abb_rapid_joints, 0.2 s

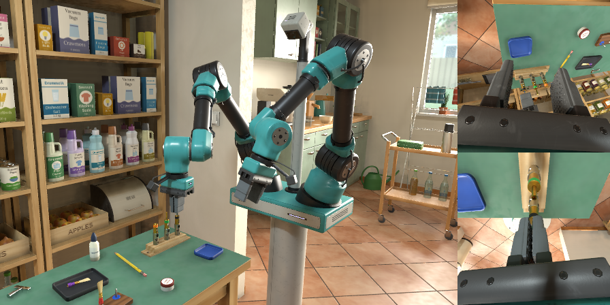R joints -23 48 94 -25 48 -153, 650 -33 114, 0 0 -100, 25 -97 0, 3. L joints -9 25 115 -25 25 -65, 607 213 200, 31 -20 -93, 95 0 32, 50. Camera 1364 788 518, -74 -64 -20, -65 76 3
T_ROB_R: MoveAbsJ [-23.0,48.5,94.4,-25.0,48.1,-152.6], vmax, fine, tool0;
T_ROB_R: g_MoveTo 3.4;
T_ROB_L: MoveAbsJ [-9.0,24.6,115.3,-25.0,25.2,-64.8], vmax, fine, tool0;
T_ROB_L: g_MoveTo 50.3;

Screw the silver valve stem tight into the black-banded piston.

T_ROB_R: MoveAbsJ [-23.0,48.4,94.6,-25.0,48.0,-126.9], vmax, fine, tool0;
T_ROB_R: g_MoveTo 0.0;
